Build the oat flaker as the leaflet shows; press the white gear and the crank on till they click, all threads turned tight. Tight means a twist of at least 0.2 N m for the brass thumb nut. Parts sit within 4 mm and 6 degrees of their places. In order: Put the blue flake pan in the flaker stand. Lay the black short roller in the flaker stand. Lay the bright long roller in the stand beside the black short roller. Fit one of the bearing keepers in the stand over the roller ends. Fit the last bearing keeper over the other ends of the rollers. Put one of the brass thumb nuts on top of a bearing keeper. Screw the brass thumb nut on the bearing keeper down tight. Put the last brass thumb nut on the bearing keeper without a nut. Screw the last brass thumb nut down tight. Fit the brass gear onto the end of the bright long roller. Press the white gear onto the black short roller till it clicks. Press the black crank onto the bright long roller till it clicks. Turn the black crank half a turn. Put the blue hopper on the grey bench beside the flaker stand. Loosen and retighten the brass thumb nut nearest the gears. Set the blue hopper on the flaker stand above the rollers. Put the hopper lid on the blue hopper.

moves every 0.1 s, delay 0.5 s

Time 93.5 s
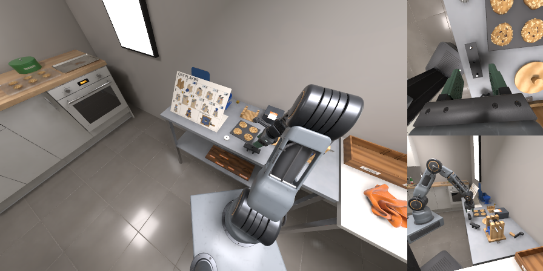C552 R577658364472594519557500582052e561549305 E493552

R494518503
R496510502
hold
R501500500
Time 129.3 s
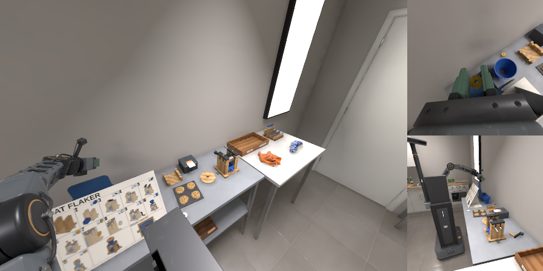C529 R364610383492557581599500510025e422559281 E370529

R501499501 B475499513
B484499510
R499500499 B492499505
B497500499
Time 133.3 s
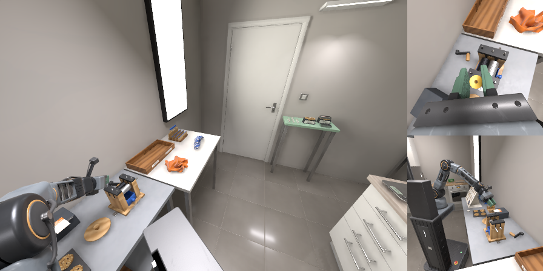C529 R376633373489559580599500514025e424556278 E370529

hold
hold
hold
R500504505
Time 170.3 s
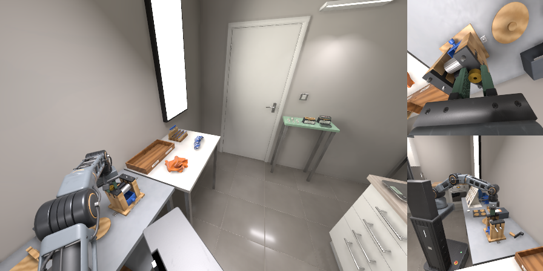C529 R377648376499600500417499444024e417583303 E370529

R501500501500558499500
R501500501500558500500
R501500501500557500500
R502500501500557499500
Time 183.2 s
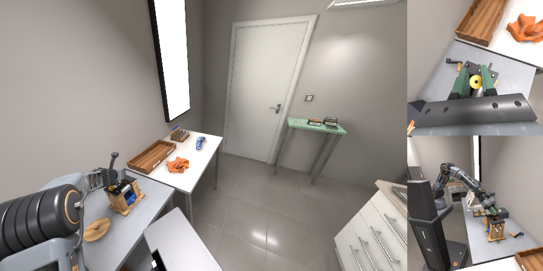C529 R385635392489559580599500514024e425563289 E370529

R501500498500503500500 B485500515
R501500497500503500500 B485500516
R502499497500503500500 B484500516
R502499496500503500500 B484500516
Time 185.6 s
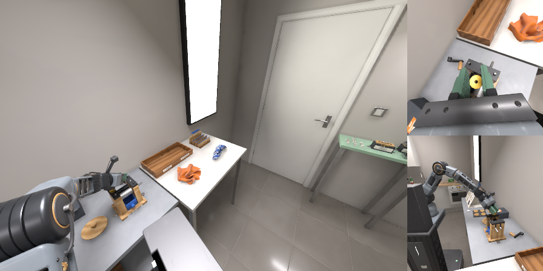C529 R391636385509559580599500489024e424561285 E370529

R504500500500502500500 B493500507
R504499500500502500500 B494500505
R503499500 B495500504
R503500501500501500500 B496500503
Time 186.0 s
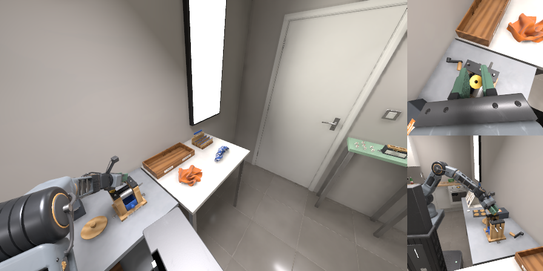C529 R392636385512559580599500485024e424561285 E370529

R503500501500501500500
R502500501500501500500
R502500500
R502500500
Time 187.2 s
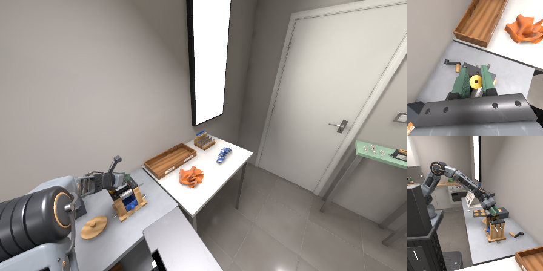C529 R396636385516559579598500481024e424561285 E370529

R502508510
R501508506
R500506502
R500505500
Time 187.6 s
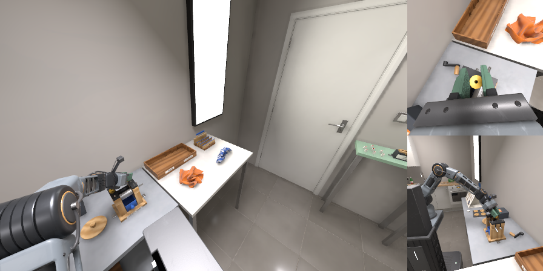C529 R397639390516559579598500480024e424564289 E370529

R500505499
hold
hold
R500502500
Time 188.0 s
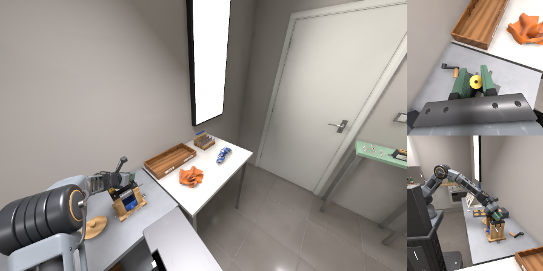C529 R397643393516559579598501480024e423567292 E370529

R500499500
R500502500
R500505500
hold
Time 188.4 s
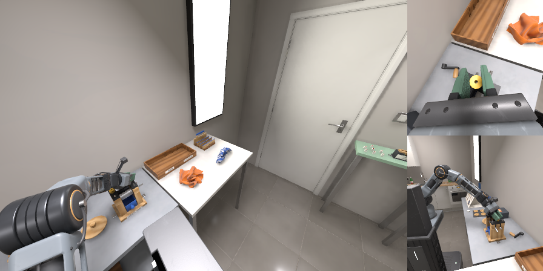C529 R397643393516558580598501480024e423567292 E370529

hold
R500502499
R500499499
R500502498
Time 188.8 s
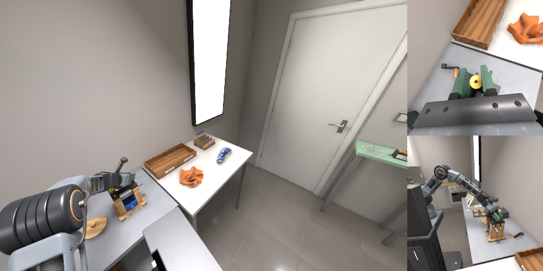C529 R397643393516558580598501480024e423567292 E370529

R500505499
hold
hold
R500502500
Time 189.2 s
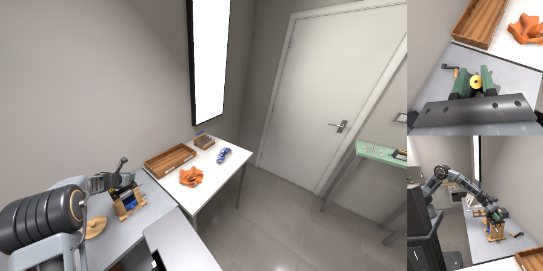C529 R397643393516559580598501480024e423567292 E370529

R501499500
R501502500
R500505500
R500505500
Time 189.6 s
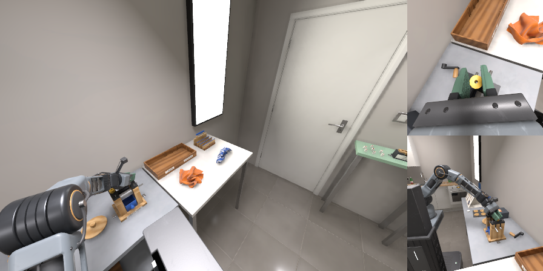C529 R397643393516558580598501480024e423567292 E370529

hold
hold
R499502500
R498499501
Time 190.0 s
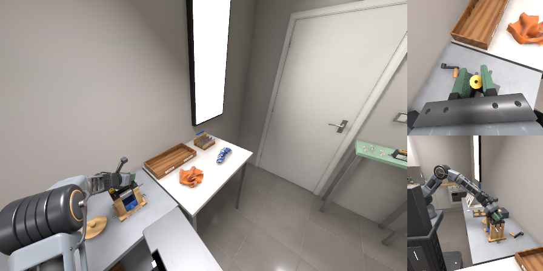C529 R397643393516558580598501480024e423567292 E370529

R497502501
R498505500
R499505499
hold
hold
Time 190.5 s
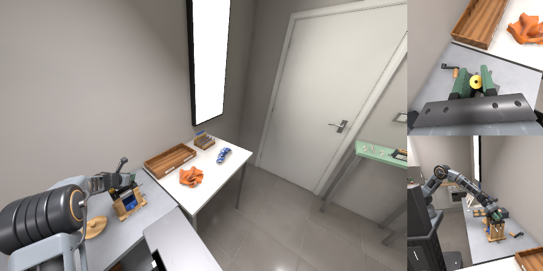C529 R397643393516559580598501480024e423567292 E370529

R500502500
R501499501
R501502501
R501505501
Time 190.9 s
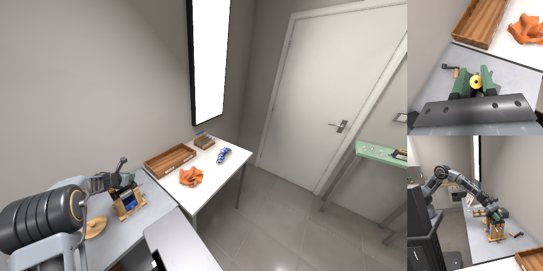C529 R397643393516558580598501480024e422567292 E370529

R500505500
hold
hold
R500502498
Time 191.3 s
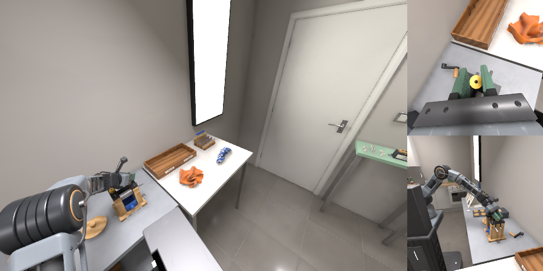C529 R397643393516559579598501480024e423567292 E370529

R500499497
R500502497
R500505498
hold
hold
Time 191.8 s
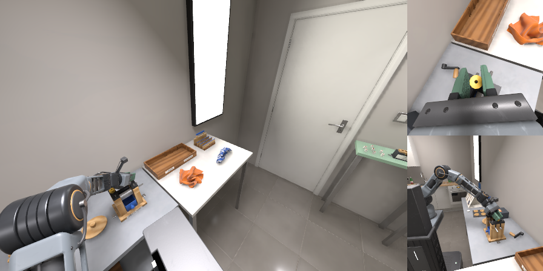C529 R397643393516558580598501480024e423567292 E370529

R501501499
hold
R501501499500502500500
R502501499500508500500
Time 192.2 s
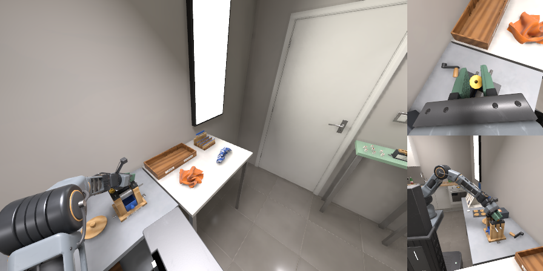C529 R397644392516559579598501480025e423567292 E370529

R503501499500514500500
R503501499500517500500
R503501499500517500500
R503501498500517500500
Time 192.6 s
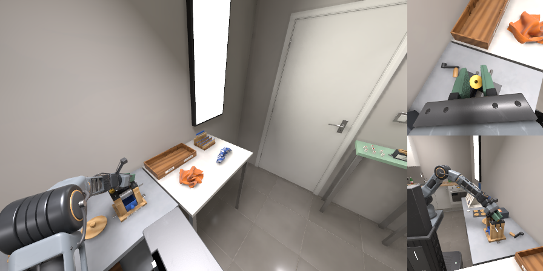C529 R397644393516559579598501479024e423567292 E370529

R503501498500518499500
R503502498500518500500
R503502498500518500500
R502502498500518499500
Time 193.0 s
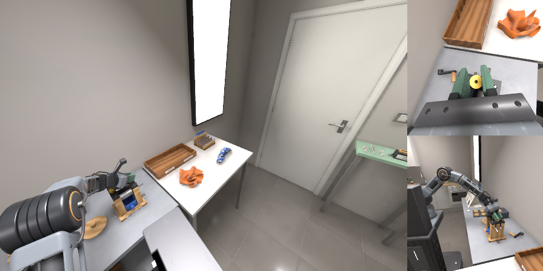C529 R398644392533559574591501458024e419571294 E370529

R502502498500518500500
R502502498500517500500
R502502497500517500500
R502502497500518500500
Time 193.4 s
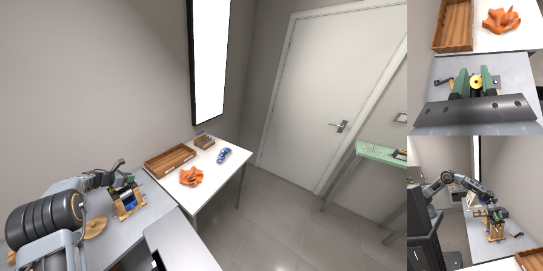C529 R398644392551559563577501436024e414578297 E370529

R502502497500517500500
R501502498500510500500
hold
hold
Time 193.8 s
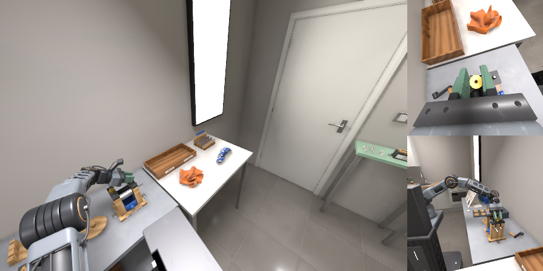C529 R399644391565559548559501419024e411587301 E370529

R501502499500501500512
hold
hold
hold
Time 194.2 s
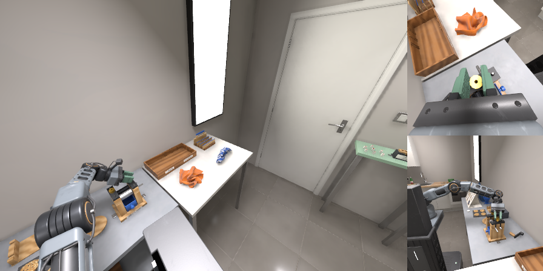C529 R399644391572559537545501411024e409595304 E370529

R500500500499500501500
R500501500497500506500
R499502500494500512500
R499501499492500515500
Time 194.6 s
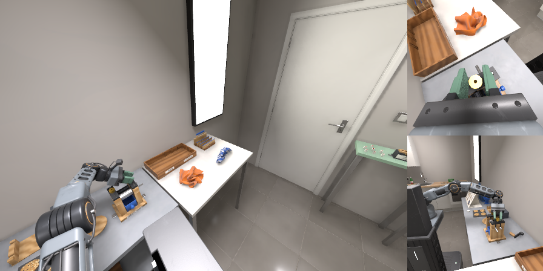C529 R399644390572559537545501411036e409595304 E370529

R498501499492500516500
R498502499492500516500
R499502500492500516500
R498502499492500516500
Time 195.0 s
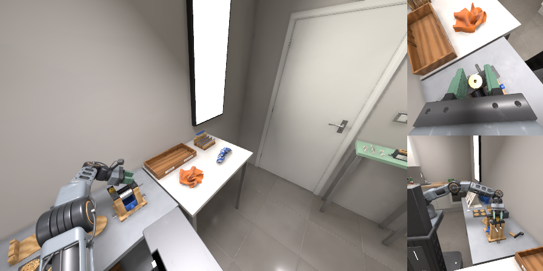C529 R399645390567567534545501411036e411594304 E370529

R498502499492500516500
R498501499492500516500
R498501499492501516500
R498501499492501516500
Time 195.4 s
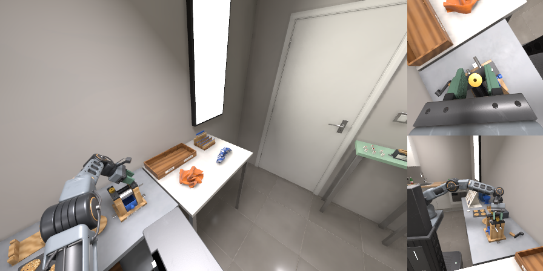C529 R398646390548584525545500411036e415590305 E370529

R497501499492500515500
R497500499492500515500
R498501498493500514500
R499500499495500510500
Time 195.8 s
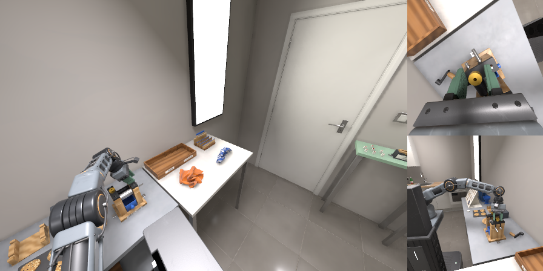C529 R397646390527595514544500410036e420589307 E370529

R499500499497500506500
hold
hold
hold
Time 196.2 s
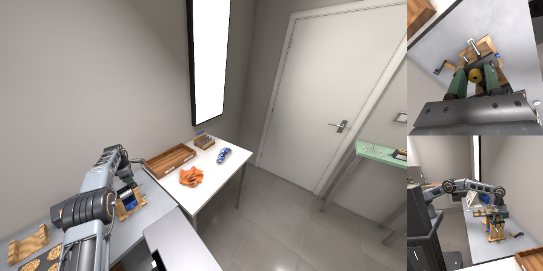C529 R396647389505600503544500410036e424590309 E370529

R500500500500500500497
hold
R500500500500493500500
R500500500500481500500
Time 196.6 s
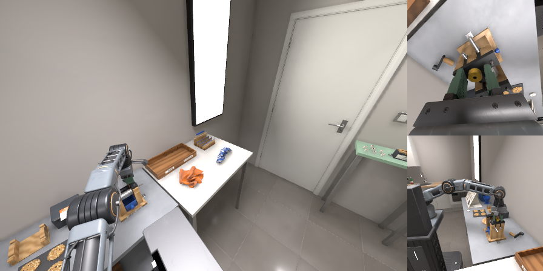C529 R396647389500600500544500410036e425590310 E370529

R501500500500472500500
R501500500500469500500
R501500500500475500500
R500500500500488500500
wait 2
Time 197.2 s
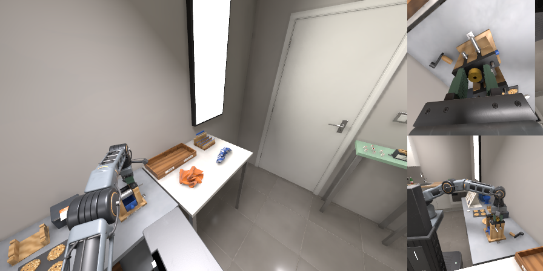C529 R396647389500600500560500420033e425590310 E370529

hold
hold
R500500500500500500486
hold
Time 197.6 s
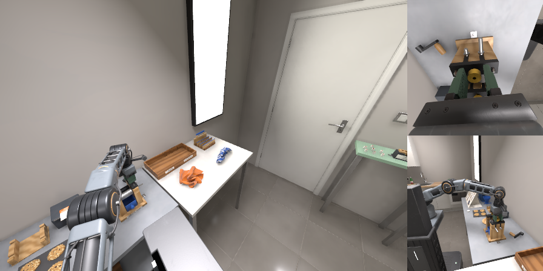C529 R396647389500600500580500440033e425590310 E370529

hold
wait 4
R501499499500500500494
R501499499500513500500
R501500499500535500500
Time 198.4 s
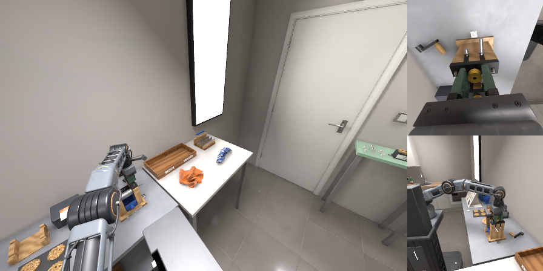C529 R396647389500600500580500440025e426590310 E370529

R500500499500551500500
R500500499500557500500
R500500499500558500500
R500500500500558500500
R499500500500557500500
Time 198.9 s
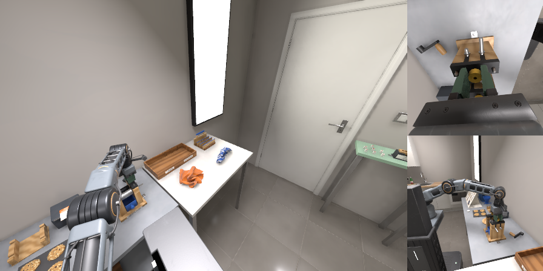C529 R396647389500600500571500429025e425590310 E370529

R499500500500558500500
R499500500500557500500
R499500501500557500500
R500500501500557500500
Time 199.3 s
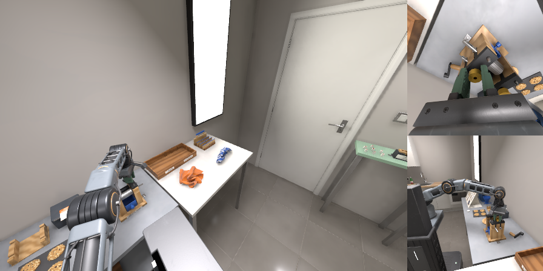C529 R396647389500600500496500400025e425590310 E370529

R500500501501557500500
R500500501501557500500
R500500501501558500500
R501500501500558500500
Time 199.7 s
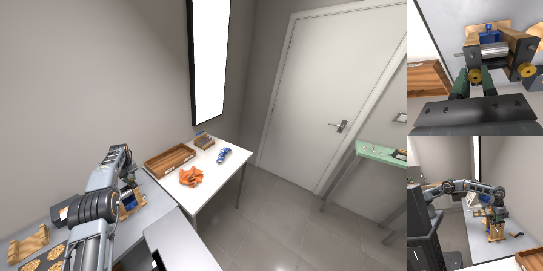C529 R396647389500600500422500437025e425591310 E370529

R501500501500558500500
R501500501500558500500
R502500501500557500500
R502500501500557499500
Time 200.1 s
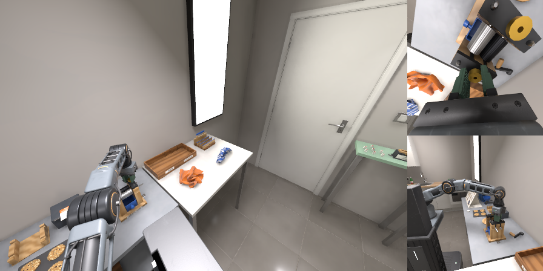C529 R396647389500600500401500516025e425590310 E370529

R502500500500557499500
R502500500500557500500
R502500500500558500500
R502500500500558499500
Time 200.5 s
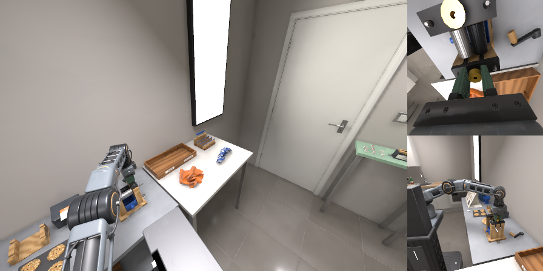C529 R396647389500600500447500585025e425591310 E370529

R502500500500557499500
R502500499500545499500
R502500499500523499500
hold
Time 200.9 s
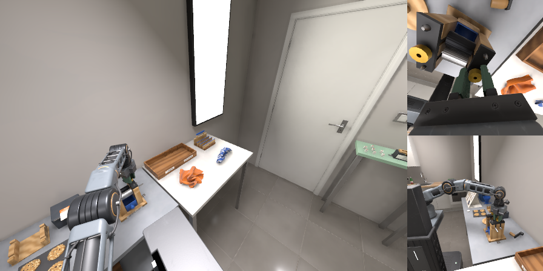C529 R396647389499600500528500596025e425591310 E370529

hold
R501500499500499500510
hold
hold
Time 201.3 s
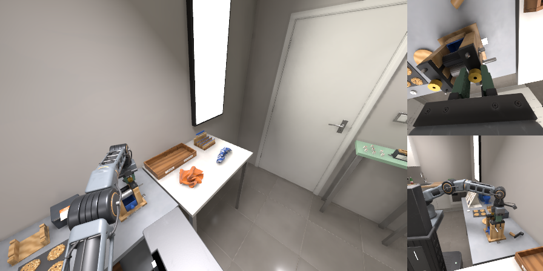C529 R396647389500600500584500554025e425591310 E370529

hold
hold
hold
R500500500500496499500
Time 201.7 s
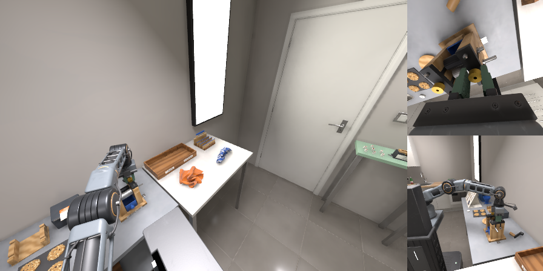C529 R396647389499600500585500553025e425590310 E370529

R500500499500476500500
R500500499500455500500
R501499500500446500500
R501500500500444500500
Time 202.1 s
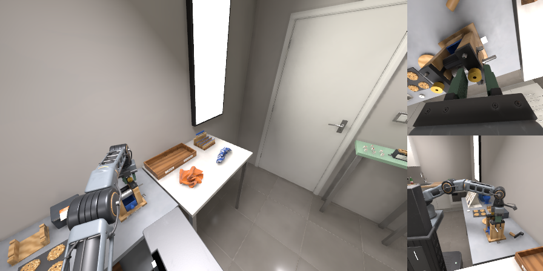C529 R396647389500600500585500553035e425590310 E370529

R501500500500443500500
R501500500500442500500
R500499500500443500500
R500500500499443500500
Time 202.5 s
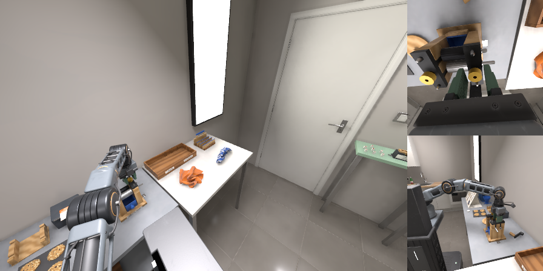C529 R396647389500600500545500589035e425590310 E370529

R500500500500443500500
R501500500500443500500
R501499499500442500500
R500500500500443500500
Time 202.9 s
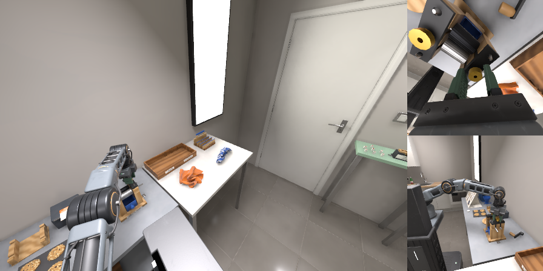C529 R396647389500600500463500593035e426590310 E370529

R499500500500443500500
R500500500500443500500
R500500500500442500500
R500500500500443500500
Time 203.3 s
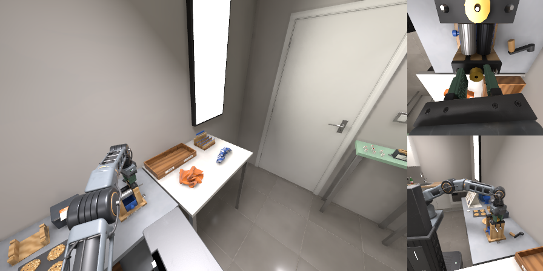C529 R397647389500600500406500534035e426590310 E370529

R500500500500443500500
R500500500500443500500
R500500500500443499500
R500500500500443499500
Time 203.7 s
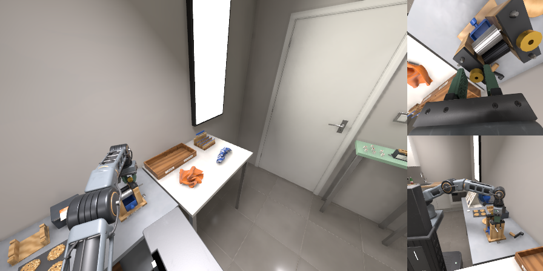C529 R397647389500600500413500451035e426590310 E370529

R500500499500443500500
R500500499499443500500
R500499500500443500500
R499500500500446500500
